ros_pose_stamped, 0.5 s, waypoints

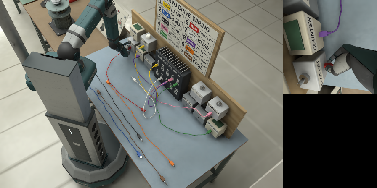R 577 -141 856, 95 -7 -31, -32 -15 -94, 0, tips 11 38 123, 15 62 126, 6 45 63. Base. Camera -733 -624 2158, 57 17 -80, 29 -96 0
pose: {position: {x: 0.5775, y: -0.1412, z: 0.8559}, orientation: {x: -0.600, y: 0.543, z: -0.465, w: 0.360}}
gripper: {position: 0.0002}
thumb: {thumb_x: 0.0110, thumb_y: 0.0379, thumb_z: 0.1227}
index: {index_x: 0.0153, index_y: 0.0617, index_z: 0.1257}
middle: {middle_x: 0.0061, middle_y: 0.0446, middle_z: 0.0627}
base: {forward: 0.0000, left: 0.0000, turn_left: 0.000}

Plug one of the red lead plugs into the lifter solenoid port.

pose: {position: {x: 0.5592, y: -0.1363, z: 0.8607}, orientation: {x: -0.601, y: 0.538, z: -0.467, w: 0.362}}
gripper: {position: 0.0095}
thumb: {thumb_x: 0.0115, thumb_y: 0.0296, thumb_z: 0.1231}
index: {index_x: 0.0151, index_y: 0.0681, index_z: 0.1256}
middle: {middle_x: 0.0061, middle_y: 0.0441, middle_z: 0.0646}
base: {forward: 0.0005, left: 0.0000, turn_left: 0.000}
